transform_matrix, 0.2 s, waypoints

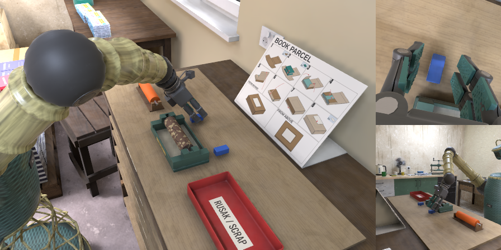R 762 44 62, 57 8 -82, 14 -99 0, 54. Camera 496 -810 675, 21 77 -60, 97 -26 1
matrix: 0.811 0.143 0.568 0.762 0.115 -0.990 0.085 0.044 0.574 -0.003 -0.819 0.062; gripper: 0.054

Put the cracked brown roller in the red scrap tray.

matrix: 0.816 0.082 0.572 0.755 0.042 -0.996 0.084 0.043 0.576 -0.045 -0.816 0.092
